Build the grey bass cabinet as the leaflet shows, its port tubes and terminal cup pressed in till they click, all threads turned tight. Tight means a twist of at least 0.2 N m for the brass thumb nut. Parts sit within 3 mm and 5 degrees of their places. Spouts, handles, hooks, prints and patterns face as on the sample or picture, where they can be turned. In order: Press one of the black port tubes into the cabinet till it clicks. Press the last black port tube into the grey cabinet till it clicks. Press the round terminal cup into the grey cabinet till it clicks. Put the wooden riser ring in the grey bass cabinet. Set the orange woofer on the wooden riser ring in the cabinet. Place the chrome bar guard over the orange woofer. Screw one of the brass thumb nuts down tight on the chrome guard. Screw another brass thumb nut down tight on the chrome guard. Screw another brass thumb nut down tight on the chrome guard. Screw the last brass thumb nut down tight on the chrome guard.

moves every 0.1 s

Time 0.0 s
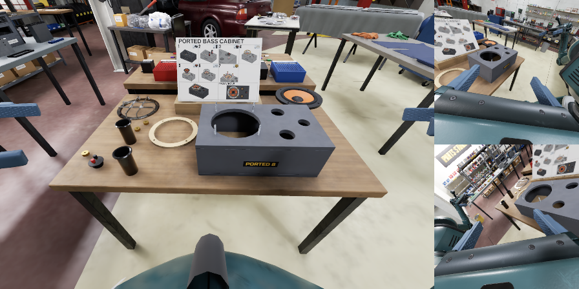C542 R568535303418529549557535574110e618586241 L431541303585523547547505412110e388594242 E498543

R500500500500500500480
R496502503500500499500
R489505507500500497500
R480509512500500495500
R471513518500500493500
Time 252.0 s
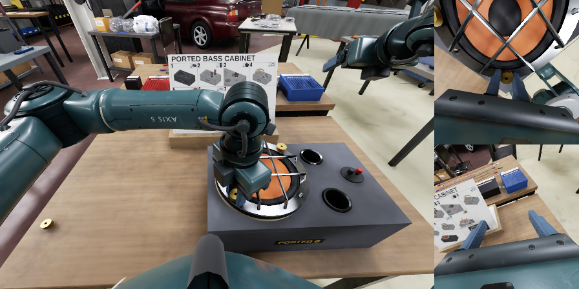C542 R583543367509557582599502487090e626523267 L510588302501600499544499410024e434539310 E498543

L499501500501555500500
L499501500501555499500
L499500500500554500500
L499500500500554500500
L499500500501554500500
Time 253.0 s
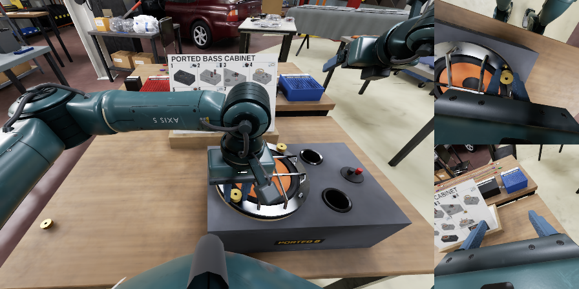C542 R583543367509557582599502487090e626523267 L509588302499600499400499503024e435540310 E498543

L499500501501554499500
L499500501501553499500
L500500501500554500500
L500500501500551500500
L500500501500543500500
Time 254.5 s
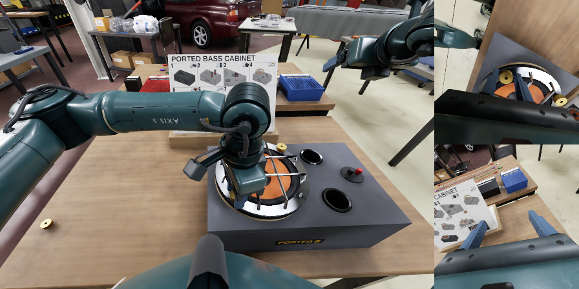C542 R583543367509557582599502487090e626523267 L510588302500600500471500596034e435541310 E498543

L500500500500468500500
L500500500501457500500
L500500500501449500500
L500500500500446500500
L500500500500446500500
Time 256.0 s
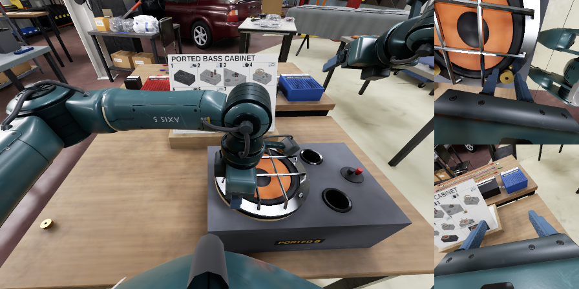C542 R583543367509557582599502487090e627523267 L509588302499600500501500400034e435539310 E498543

L500500500500446500500
L499500500500446500500e499502500
L500500500500446500500
L500500500500446500500
L500499500501446500500
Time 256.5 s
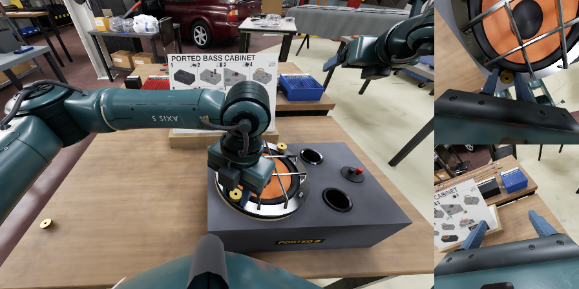C542 R583543367509557582599502487090e626523267 L509588302500600499586500448034e435539310 E498543

L500500500501445500500
L500500500500445500500
L500500500499446500500e500502501
L500500500500446500500
L500501500500449500500
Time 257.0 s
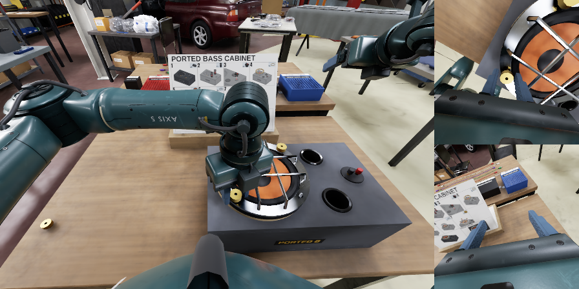C542 R583543367509557582599501487090e627523267 L509588302500600500593500538034e435539310 E498543

L500500500500458500500
L500500500500469500500
L500500500500485500500
hold
hold
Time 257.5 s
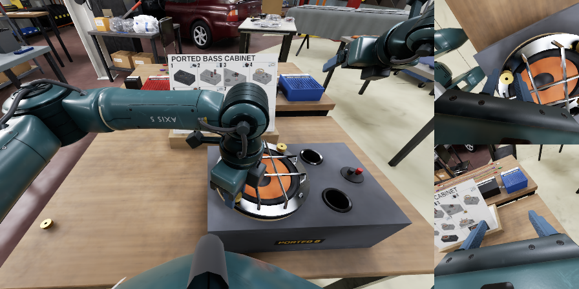C542 R583543367509557582599502487090e626523267 L509588302500600500558499581034e434539310 E498543

L500500500500500500480
hold
L500501500
hold
L500501500500505500500
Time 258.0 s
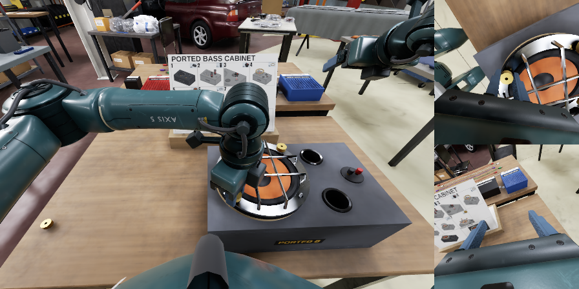C542 R583543367509557582599502487090e627523267 L509588302500600500558499581025e434539310 E498543

L500501500500518500500
L500501500500532500500
L500501500500544500500
L500501499500551500500
L500501499500554500500
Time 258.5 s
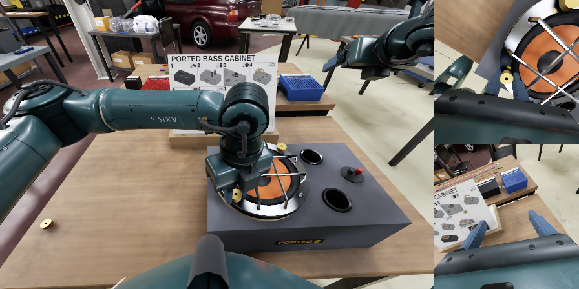C542 R583543367509557582599502487090e626523267 L509588302500600500595500531025e435539310 E498543

L500501499500554500500
L499501499500554500500
L499501499500554500500
L499501499500556501500
L499500500500555501500
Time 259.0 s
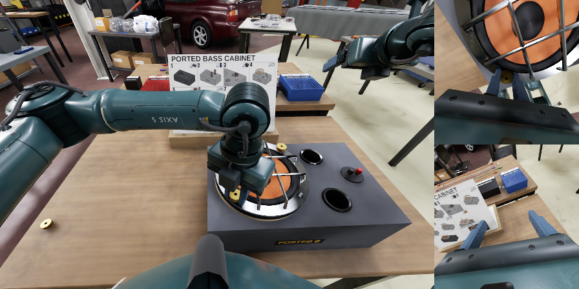C542 R583543367509557582599502487090e626523267 L510588302500600500576500435024e435539310 E498543

L499500500500555500500
L499500500500554500500
L499500500500553500500
L499500500500554500500
L499500500500554500500
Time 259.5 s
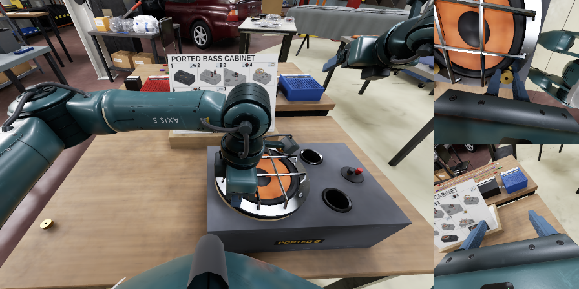C542 R583543367509557582599502487090e626523267 L510588302499600500483500401024e435540310 E498543

L499500500500554500500
L499500500500554500500
L499500501500554500500
L499500501500555500500
L499500501500554500500
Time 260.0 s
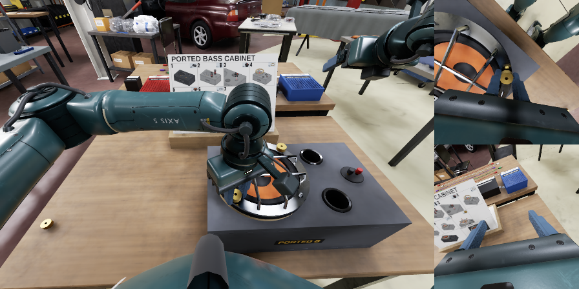C542 R583543367509557582599502487090e626523267 L510588302499600500407499463024e435540310 E498543

L499500501500554500500
L499500501500554500500
L499500501500554500500
L499500501500549500500
L500500501500536500500
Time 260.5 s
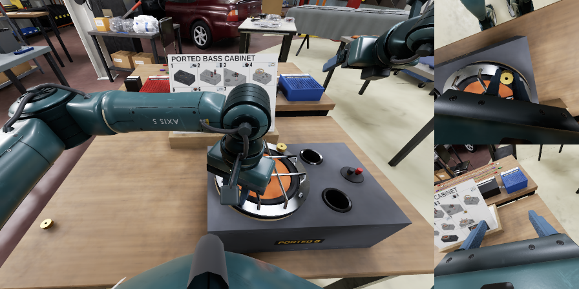C542 R583543367509557582599502487090e626523267 L509588302500600501417499556024e435540310 E498543

L500500500500493500500
hold
hold
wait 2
L500500500500501500500
L500500500500503500500
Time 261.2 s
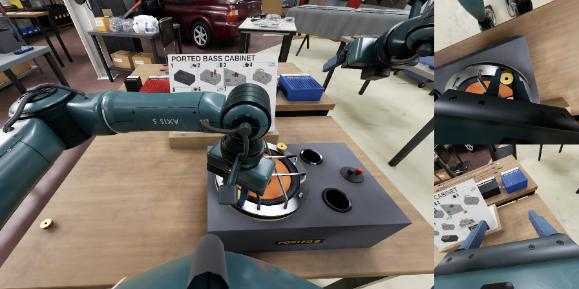C542 R583543367509557582599502487090e627523267 L510588302500600501415499552024e435540310 E498543

hold
hold
E502499
E515493
E534485
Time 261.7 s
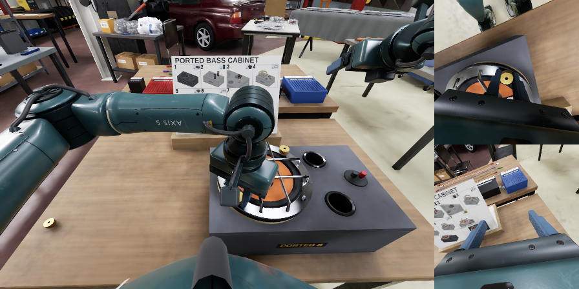C541 R587543364512557581599502484090e628524263 L512588301500600501417499556024e438541312 E500542

E545480
E537483
hold
hold
hold
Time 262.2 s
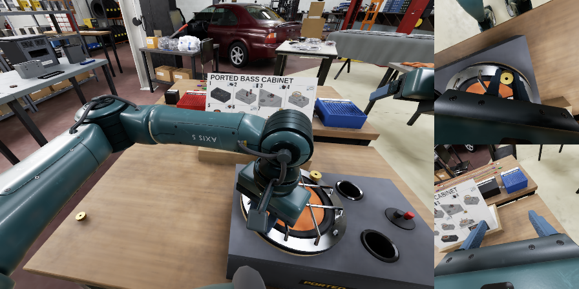C537 R606545349524557579595502470090e631525243 L522590298500600501427499568024e451542320 E508538

hold
hold
hold
L500500500500501500514
hold
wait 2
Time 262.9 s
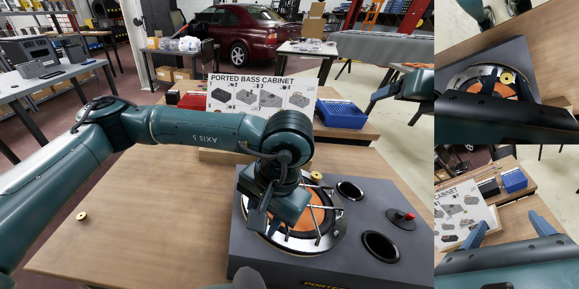C537 R607545348524557579595502469090e631525242 L523590298500600501428499569038e451542320 E509538

hold
L500493500
L499485500500500500522
L487483503500496500500
L472487507500490500500
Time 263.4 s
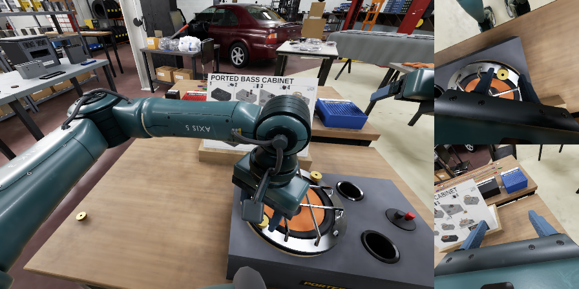C537 R607545348524557579595502469090e631525242 L520585298500600501426499567052e449539320 E509538

L460497510500485500500
L454508511500483500500
L451513511500482500500
L450513511500482501500
L450512512500482501500
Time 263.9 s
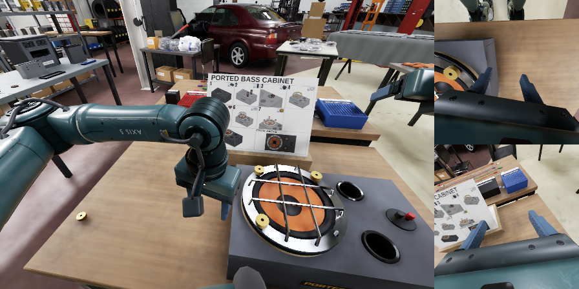C537 R607545348524557579595502469090e631525242 L493589305500600501407499537060e422542317 E509538

L451513512500482500500
L451513512499482500500
L450513512499481500500
L451513511500481500500
L451514511500482501500
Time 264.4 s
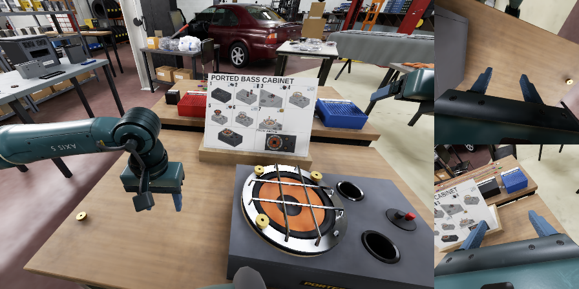C537 R607545348524557579595502469090e631525242 L468595310500600500400500506060e393546301 E509538

L451515512500482501500
L451515512500482500500
L451515512500482500500
L451515512500481500500
L452516512500481500500
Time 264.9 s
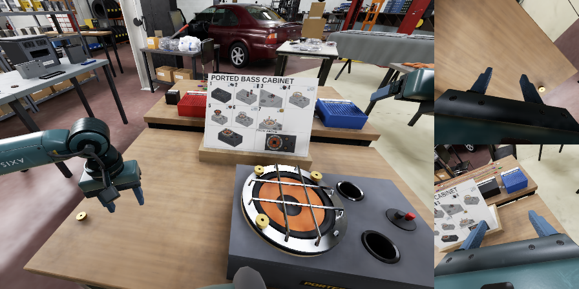C537 R607545348524557579595502469090e631525242 L438604318500600500405500468060e376546279 E509538

L452517511500482500500
L452517511500482501500
L452517512500482501500
L452517512501482500500
L452517512501481500500
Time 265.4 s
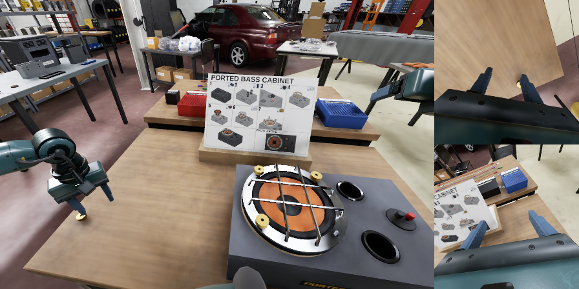C537 R607545348524557579595502469090e631525242 L414613323500600500420500440060e369544264 E509538

L453517511500482500500
L454517511500483500500
L462519509500486500500
L474522506500490500500
L487520504501494500500
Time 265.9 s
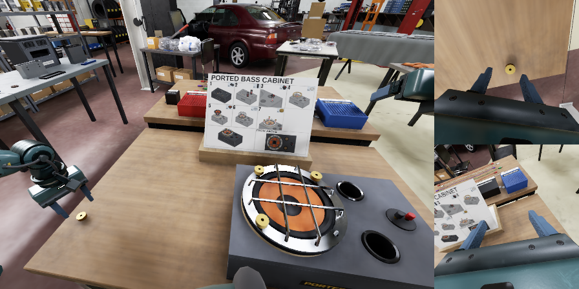C537 R607545348524557579595502469090e631525242 L392624328500600499440500420060e369544261 E509538

L496514502
L500506500
L501502500
hold
L500500500
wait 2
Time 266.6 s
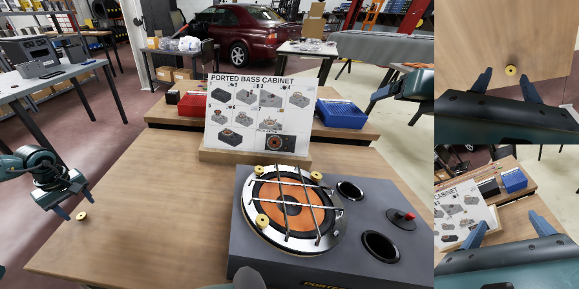C537 R607545348524557579595502469090e631525242 L391628328500600500442500419060e369545262 E509538

L499506496499500500482
L498512494499499501500
L499514495
L500514497
L499512498
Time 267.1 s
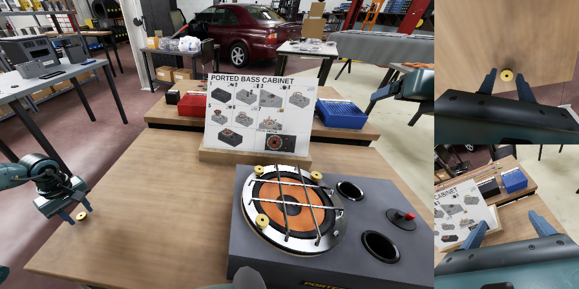C537 R607545348524557579595502469090e631525242 L391634326500600499443499418042e369545262 E509538

L500509500
hold
hold
L499500500500500500474
hold
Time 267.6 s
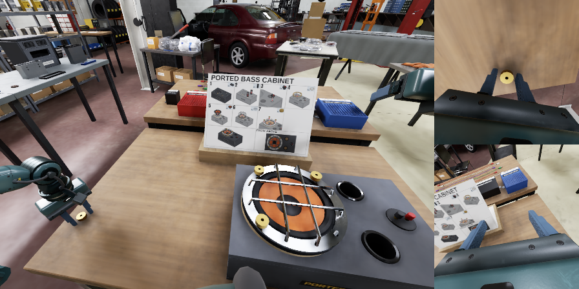C537 R607545348524557579595502469090e631525242 L391636326500600499443499418038e369546263 E509538

hold
hold
hold
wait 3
L500492500
L502484499500499500500
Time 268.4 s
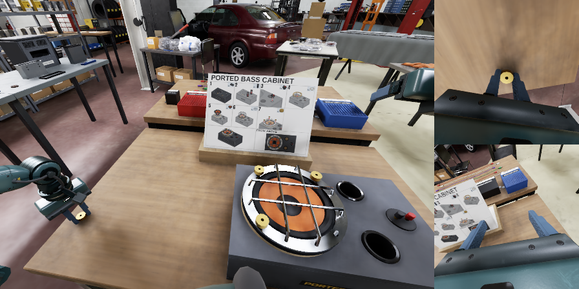C537 R607545348524557578595501469090e631525242 L390634326500600499443499418025e369546263 E509538

L511477497500495500500
L522474495500491500500
L530473493500487500500
L535474492500484500500
L538474492500483499500
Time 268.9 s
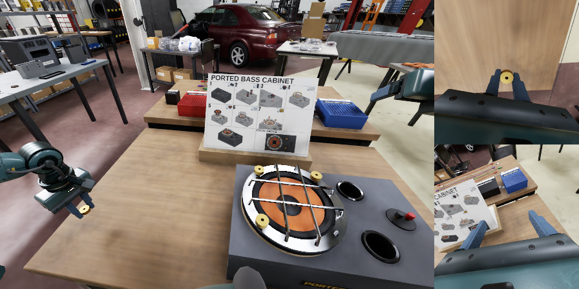C537 R607545348524557579595501469090e631525242 L403621323499600500459500409025e368543260 E509538

L538474492499483499500
L537474492499483500500
L535476492500484500500
L530480493500486500500e503499513
L523484494499489499500e502497512
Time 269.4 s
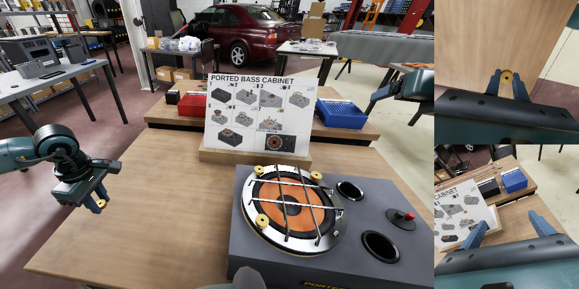C537 R607545348524557579595501469090e631525242 L422608319499600500488500401025e370544266 E509538

L515490497500493499500
L508494498500496500500
L504497499
hold
hold
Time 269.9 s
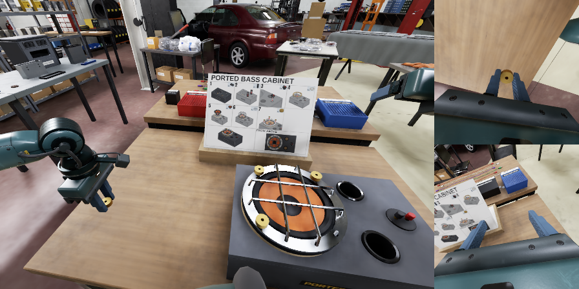C537 R607545348524557579595502469090e631525242 L426604318500600500495500400025e371543268 E509538

hold
B500498500
B500493500
B501485500
B501478500
B501472500
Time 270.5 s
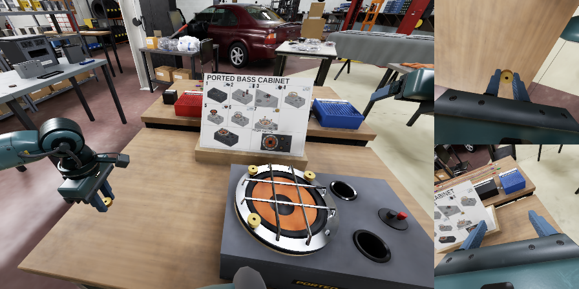C537 R607545348524557578595501469090e631525242 L426604318500600500495500400025e371543268 E509538

B501469500
B501469500
B501471500
B501474500
B501480500
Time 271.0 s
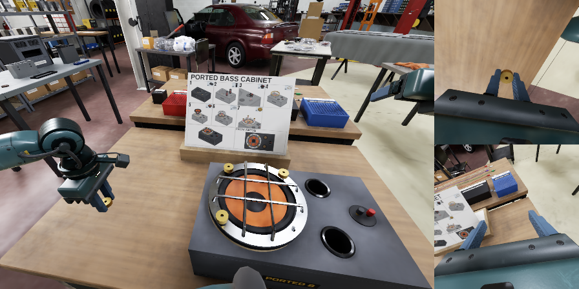C537 R607545348524557579595502469090e631525242 L426604318500600500495500400025e370543268 E509538

B501487500
hold
hold
hold
hold
